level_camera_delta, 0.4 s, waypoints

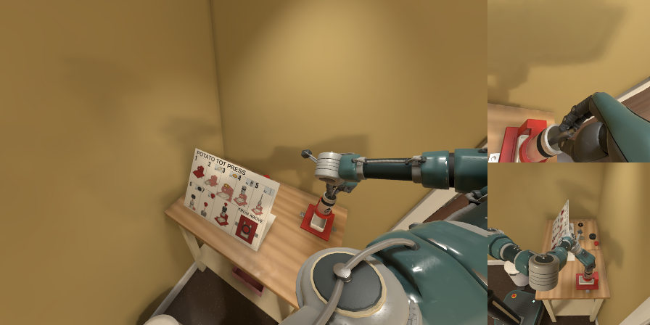R 338 499 428, 8 100 5, 87 -10 49, 5, tips 15 35 124, 23 55 125, 6 56 125, -10 43 56, -22 42 51. Base. Camera 716, 0 64 77, 100 0 0

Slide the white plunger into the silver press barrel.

R500485500500500500508t500494500i500507500m500507500r500500501l500500500 B500500500
